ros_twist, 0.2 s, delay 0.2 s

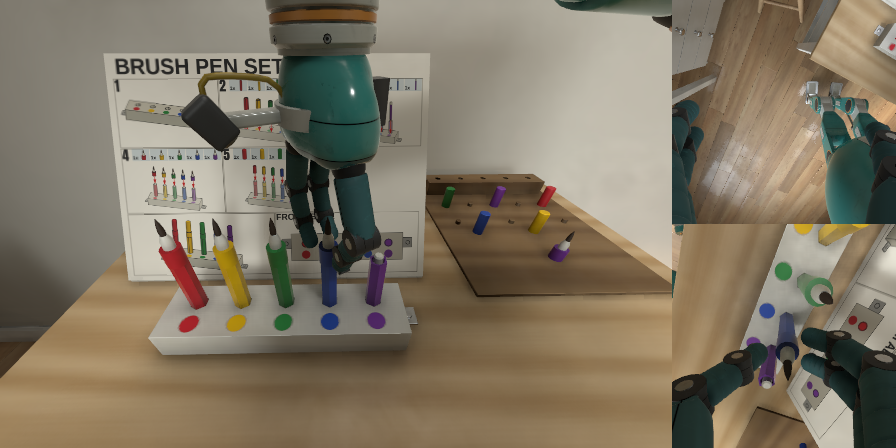R 349 -101 126, -1 -1 -100, 100 7 -1, 26, tips 0 -22 145, 12 22 147, -12 21 147. L 313 358 418, 0 -1 -100, 1 -100 1, 126, tips 0 75 145, 12 -74 147, -12 -74 147. Base. Head -24 37. Camera 188 -35 277, 73 -33 -60, -41 -91 0

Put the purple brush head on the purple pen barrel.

right_twist: {linear: {x: -0.005, y: -0.014, z: 0.146}, angular: {x: 0.01, y: -0.02, z: 0.07}}
right_gripper: {position: 0.026}
right_thumb: {thumb_x: 0.000, thumb_y: 0.000, thumb_z: 0.000}
right_index: {index_x: 0.000, index_y: 0.000, index_z: 0.000}
right_middle: {middle_x: 0.000, middle_y: 0.000, middle_z: 0.000}
left_twist: {linear: {x: 0.000, y: 0.000, z: 0.000}, angular: {x: 0.00, y: 0.00, z: 0.00}}
left_gripper: {position: 0.126}
left_thumb: {thumb_x: 0.000, thumb_y: 0.000, thumb_z: 0.000}
left_index: {index_x: 0.000, index_y: 0.000, index_z: 0.000}
left_middle: {middle_x: 0.000, middle_y: 0.000, middle_z: 0.000}
cmd_vel: {linear: {x: 0.000, y: 0.000}, angular: {z: 0.00}}
head: {pan: 0.00, tilt: 0.00}
